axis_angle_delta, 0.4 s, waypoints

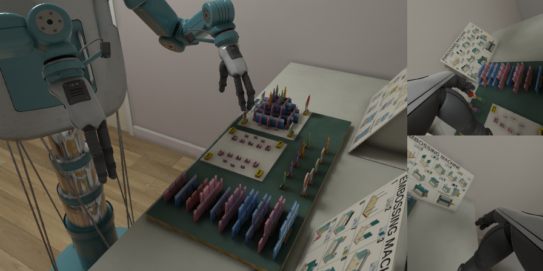R 473 19 329, 0 0 -100, 100 0 0, 96, tips 15 -12 123, 21 106 124, 4 106 125. L 286 418 245, 0 0 -100, -100 0 0, 96, tips 15 12 123, 21 -106 124, 4 -106 125. Base. Camera 1008 -53 710, -73 38 -56, 48 88 -3

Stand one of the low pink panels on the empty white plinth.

right position: 0.0 0.0 0.0
left position: 0.0 0.0 0.0; gripper: 8.6; index: -0.4 0.0 0.0; middle: 0.1 4.2 -1.6
